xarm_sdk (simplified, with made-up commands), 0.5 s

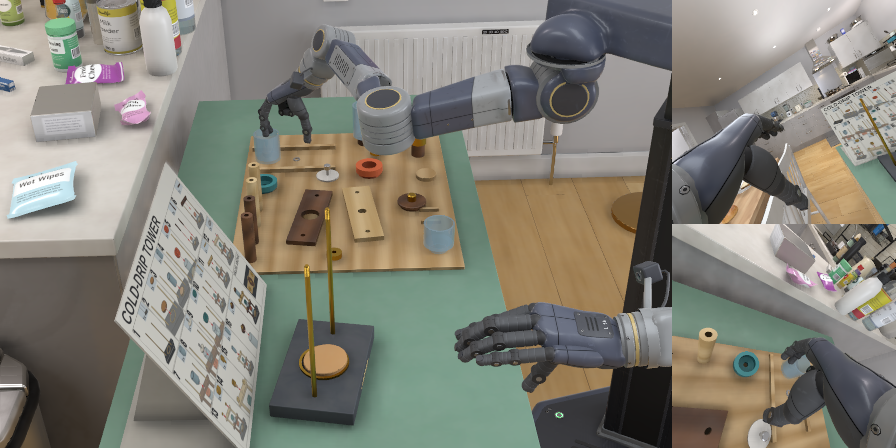R 73 -785 124, -1 1 -100, 5 -100 -2, 80, tips 15 -1 124, 24 94 125, 7 95 125, -10 40 66, -21 39 60. L 712 -67 289, 26 -68 -69, -43 56 -71, 96, tips 15 12 123, 21 -106 124, 4 -106 125, -13 -107 122, -28 -104 102. Base. Camera 1501 203 1013, -72 -44 -54, -50 86 -3
right.set_servo_cartesian([73.1, -785.2, 123.5, -179.1, 0.4, 2.9])
right.set_gripper_position(710)
right.move_thumb(15.4, -0.8, 124.3)
right.move_index(23.9, 93.9, 125.3)
right.move_middle(6.7, 94.9, 125.3)
right.move_ring(-9.5, 40.1, 65.7)
right.move_little(-21.1, 38.8, 59.5)
left.set_servo_cartesian([711.6, -67.2, 288.6, -134.3, -8.6, -151.0])
left.set_gripper_position(850)
left.move_thumb(15.1, 12.0, 123.1)
left.move_index(21.1, -105.7, 124.2)
left.move_middle(4.0, -106.2, 125.3)
left.move_ring(-12.5, -106.9, 121.5)
left.move_little(-28.1, -104.4, 102.2)
base.move(0.0, 0.0, 0.0)

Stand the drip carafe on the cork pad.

right.set_servo_cartesian([12.8, -880.0, 116.4, -179.6, 0.1, 0.0])
right.set_gripper_position(712)
right.move_thumb(15.4, -0.5, 124.2)
right.move_index(23.9, 94.1, 125.3)
right.move_ring(-9.6, 40.3, 65.7)
right.move_little(-21.0, 39.1, 58.7)
base.move(0.1, 0.1, 0.0)
